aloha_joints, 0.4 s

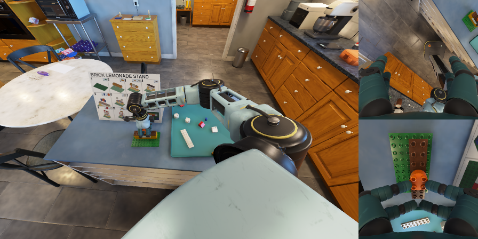R joints 66 36 -84 88 -109 82 -87, 495 -154 72, 0 -1 -100, 76 -65 1, 20, tips 19 -17 109, 19 19 109, -19 10 104, -19 -10 105. L joints 2 135 27 87 139 -113 108, 355 354 564, 0 0 -100, 0 -100 0, 112, tips 19 66 131, 19 -66 131, -19 -66 131, -19 66 131. Torso joints 804. Base. Head -41 52. Camera 110 -49 646, 46 -40 -79, -66 -75 0
[0.036, 2.363, 0.473, 1.512, 2.419, -1.974, 1.884, 1.00, 0.019, 0.066, 0.131, 0.019, -0.066, 0.131, -0.019, -0.066, 0.131, -0.019, 0.066, 0.131, 1.159, 0.620, -1.471, 1.530, -1.911, 1.426, -1.515, 0.18, 0.019, -0.017, 0.109, 0.019, 0.019, 0.109, -0.019, 0.010, 0.104, -0.019, -0.010, 0.105, 0.804, 0.000, 0.000, 0.000, -0.722, 0.915]

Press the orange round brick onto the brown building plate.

[0.036, 2.363, 0.473, 1.512, 2.419, -1.974, 1.884, 1.00, 0.019, 0.066, 0.131, 0.019, -0.066, 0.131, -0.019, -0.066, 0.131, -0.019, 0.066, 0.131, 1.154, 0.611, -1.476, 1.520, -1.915, 1.424, -1.510, 0.04, 0.019, -0.011, 0.105, 0.019, 0.010, 0.104, -0.019, 0.009, 0.104, -0.019, -0.010, 0.104, 0.804, 0.000, 0.000, 0.000, -0.719, 0.915]
